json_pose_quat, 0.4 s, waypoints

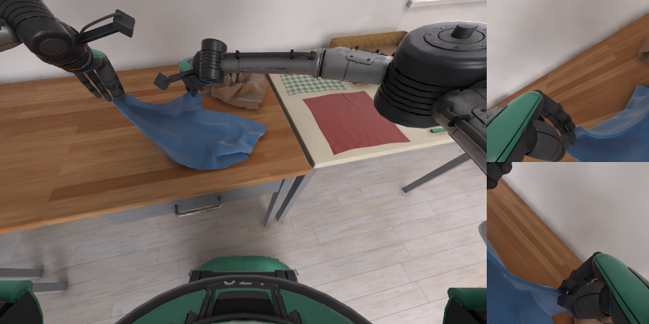R 618 154 929, 27 15 -95, 81 50 31, 0, tips 17 41 125, 23 52 126, 5 50 124, -13 47 122, -27 49 109. L 519 307 986, 4 2 -100, -88 -47 -5, 0, tips 14 -43 122, 19 -59 125, 4 -58 125, -13 -52 122, -28 -54 109. Base. Head 0 49. Camera 137 0 1266, 55 0 -84, 0 -100 0
{"right": {"position": [0.618, 0.154, 0.929], "rotation": [0.081, 0.480, 0.863, 0.134], "gripper": 0.000, "thumb": [0.017, 0.041, 0.125], "index": [0.023, 0.052, 0.126], "middle": [0.005, 0.050, 0.124], "ring": [-0.013, 0.047, 0.122], "little": [-0.027, 0.049, 0.109]}, "left": {"position": [0.519, 0.307, 0.986], "rotation": [0.020, -0.856, 0.516, -0.013], "gripper": 0.000, "thumb": [0.014, -0.043, 0.122], "index": [0.019, -0.059, 0.125], "middle": [0.004, -0.058, 0.125], "ring": [-0.013, -0.052, 0.122], "little": [-0.028, -0.054, 0.109]}, "base": [0.000, 0.000, 0.000], "head": [-0.001, 0.850]}

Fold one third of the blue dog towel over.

{"right": {"position": [0.608, 0.121, 0.976], "rotation": [0.080, 0.489, 0.859, 0.131], "thumb": [0.020, 0.076, 0.106], "index": [0.019, 0.031, 0.116], "middle": [0.005, 0.042, 0.120], "little": [-0.028, 0.049, 0.110]}, "left": {"position": [0.526, 0.287, 1.016], "rotation": [0.039, -0.811, 0.583, -0.032], "thumb": [0.019, -0.068, 0.109], "index": [0.020, -0.040, 0.117], "middle": [0.004, -0.049, 0.121]}, "head": [-0.003, 0.848]}
